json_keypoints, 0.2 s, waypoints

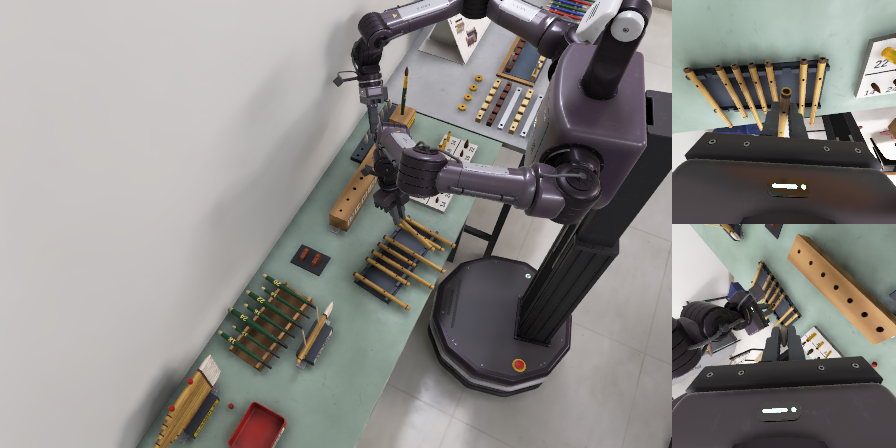R 546 -79 1049, -27 59 -76, 35 -68 -65, 10. L 426 94 893, -27 16 -95, -51 -86 0, 12. Base. Camera 331 986 2220, 17 -52 -84, -96 -27 -3
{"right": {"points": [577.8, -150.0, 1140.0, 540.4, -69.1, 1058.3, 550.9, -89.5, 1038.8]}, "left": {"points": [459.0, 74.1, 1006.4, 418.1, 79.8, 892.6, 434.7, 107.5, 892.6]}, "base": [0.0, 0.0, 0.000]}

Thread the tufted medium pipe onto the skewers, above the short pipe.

{"right": {"points": [555.0, -124.7, 1127.5, 515.1, -36.2, 1056.2, 521.2, -47.9, 1041.0]}, "left": {"points": [451.3, 78.7, 1044.4, 428.0, 86.4, 926.5, 441.7, 101.4, 926.5]}, "base": [0.0, -0.1, 0.000]}
